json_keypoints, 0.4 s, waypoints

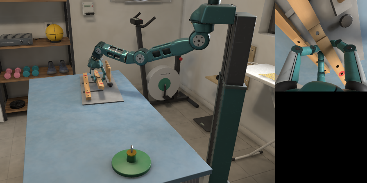R 712 -118 74, 0 0 -100, -81 59 0, 22, tips 0 -12 146, 31 18 154, -9 5 145. Base. Camera 183 1376 673, 15 -91 -40, -99 -17 2
{"arm": {"points": [712.3, -117.7, 193.9, 729.5, -130.2, 73.9, 695.4, -105.1, 73.9], "thumb": [0.0, -11.9, 146.2], "index": [31.0, 17.9, 154.1], "middle": [-9.3, 5.4, 145.0]}, "base": [0.0, 0.0, 0.000]}

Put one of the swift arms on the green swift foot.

{"arm": {"points": [665.8, 16.7, 220.6, 678.6, 10.4, 100.7, 653.3, 21.1, 100.6], "thumb": [0.0, -1.3, 140.2], "index": [-9.2, -5.2, 130.0], "middle": [5.7, -2.6, 136.0]}, "base": [-0.1, 0.0, 0.000]}
